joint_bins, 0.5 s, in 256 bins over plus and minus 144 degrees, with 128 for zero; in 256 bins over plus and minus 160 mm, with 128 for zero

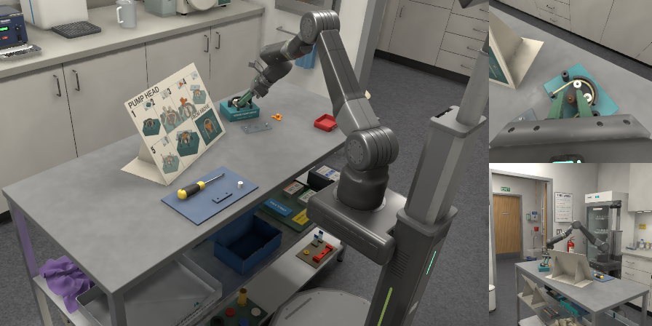R joints 17 59 56 46 52 94, 755 -132 72, 48 45 -75, 69 -73 0, 23. Torso joints 522. Base. Camera -496 1096 901, 59 -60 -54, -68 -73 6

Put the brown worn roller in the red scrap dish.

128 128 128 128 128 128 0 128 128 128 128
